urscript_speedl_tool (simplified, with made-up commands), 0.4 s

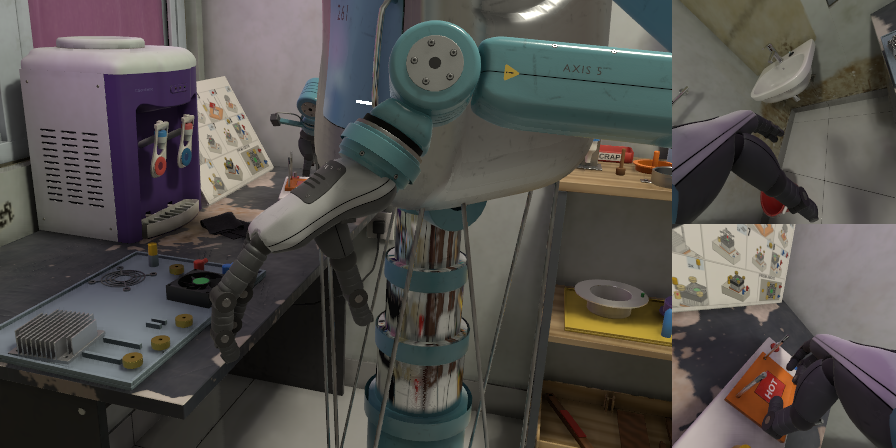R -64 373 1540, -5 100 1, 1 -1 100, 29, tips 16 16 107, 16 77 108, 6 43 74. L -27 241 483, 0 100 0, 90 0 43, 96, tips 15 12 123, 21 -106 124, 4 -106 125. Base. Camera 1163, 1 31 95, 100 -2 0

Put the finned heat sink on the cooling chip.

right: speedl(in_tool([0.011, -0.004, -0.081, 0.00, 0.00, -0.06]), a=5)
right: rq_move(179)
right: set_thumb([0.000, 0.000, 0.000])
right: set_index([0.000, 0.000, 0.000])
right: set_middle([0.000, 0.000, 0.000])
left: speedl(in_tool([0.000, 0.000, 0.000, 0.00, 0.00, 0.00]), a=5)
left: rq_move(0)
left: set_thumb([0.000, 0.000, 0.000])
left: set_index([0.000, 0.000, 0.000])
left: set_middle([0.000, 0.000, 0.000])
set_base([0.000, 0.000, 0.000])
